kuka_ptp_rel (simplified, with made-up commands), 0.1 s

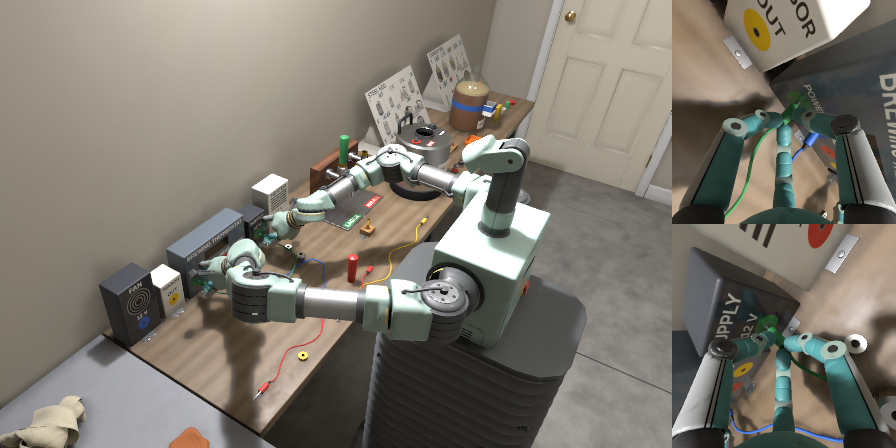R joints 87 16 -111 79 -153 65 69, 707 -77 56, 69 0 -73, -73 1 -69, 9, tips 0 -20 147, 9 4 143, -8 4 143. L joints 91 31 -114 83 -146 54 62, 708 197 60, 67 -2 -75, 75 -3 67, 11, tips 0 20 146, 8 -6 145, -9 -5 144. Torso joints 283. Base. Camera -147 964 1105, 40 -70 -59, -85 -53 5

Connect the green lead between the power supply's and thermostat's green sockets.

R: PTP_REL {A1 -0.06, A2 -0.24, A3 0.14, A4 -0.67, A5 0.34, A6 -0.26, A7 -0.39}
R: GRIP(15.7)
L: PTP_REL {A1 -0.05, A2 -0.36, A3 0.13, A4 -0.83, A5 0.59, A6 -0.26, A7 -0.54}
L: GRIP(0.0)
